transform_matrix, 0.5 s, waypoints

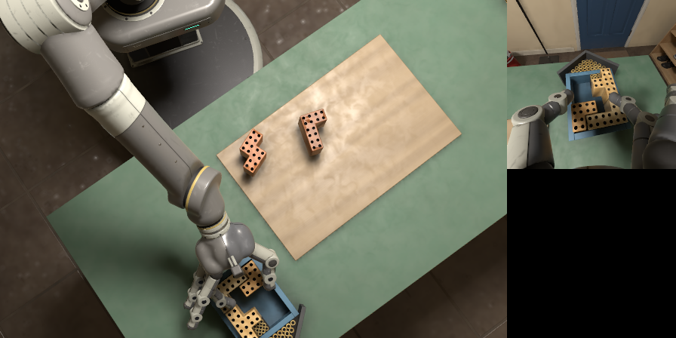R 734 21 123, 75 8 -65, 10 -100 -1, 63, tips 0 -44 176, 30 125 157, 0 42 179, -30 121 160. Base. Camera 675 67 1355, -14 4 -99, 33 94 -1
matrix: 0.649 0.099 0.754 0.734 0.061 -0.995 0.079 0.021 0.758 -0.005 -0.652 0.123; gripper: 0.063; thumb: 0.000 -0.044 0.176; index: 0.030 0.125 0.157; middle: 0.000 0.042 0.179; ring: -0.030 0.121 0.160
base: 0.000 0.000 0.000

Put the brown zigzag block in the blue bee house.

matrix: 0.601 -0.446 0.664 0.580 -0.302 -0.895 -0.328 0.082 0.740 -0.004 -0.673 0.129; gripper: 0.072; thumb: 0.000 -0.049 0.176; index: 0.030 0.124 0.157; middle: 0.000 0.047 0.179; ring: -0.030 0.125 0.157
